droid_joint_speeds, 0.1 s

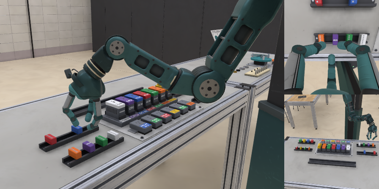R joints -75 20 99 7 -74 158, 217 473 919, 16 10 -98, 8 -99 -9, 32, tips 0 -24 152, 21 12 152, -21 12 152. Torso joints 716. Base. Camera -532 512 1245, 91 -26 -31, -27 -96 2

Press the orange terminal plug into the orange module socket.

[-0.22, 0.05, -0.69, -0.14, 0.66, 0.15, 0.79, 0.000, 0.000, 0.000, 0.000, 0.000, 0.000, 0.000, 0.000, 0.000, 0.000, 0.000, 0.000, 0.00]
